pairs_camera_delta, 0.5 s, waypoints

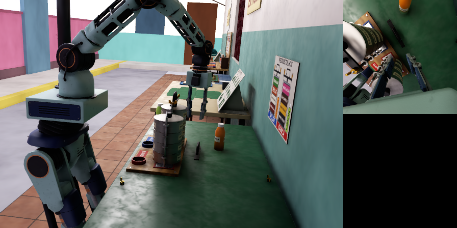R 105 -3 1381, -7 96 25, 91 17 -38, 45. Base. Camera 548, 5 -97 -25

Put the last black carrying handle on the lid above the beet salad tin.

position x=+23 y=+101 z=+99 rotation rx=+1.2 ry=-14.7 rz=-4.7 | base forward=+0 left=+0 turn_left=+0.0
